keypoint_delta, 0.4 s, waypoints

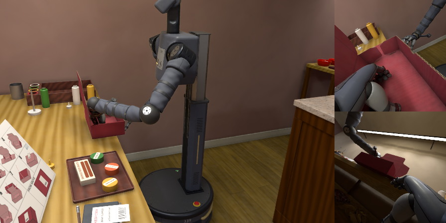R -283 792 1746, -48 40 -78, -20 -92 -34, 96, tips 15 -12 123, 21 106 124, 4 106 125, -12 107 122, -28 104 102. L -343 680 1451, 21 97 12, 39 3 -92, 70, tips 14 -5 125, 21 -91 126, 4 -90 125, -12 -91 121, -28 -93 108. Base. Camera 1480, 1 37 93, 100 -2 0

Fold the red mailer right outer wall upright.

R499499500501501501500501499t500500500i500500500m500500500r500500500l500500500 L504512496496500519508499490t502490500i500505500m500503500r500500500l500500500 B500500500
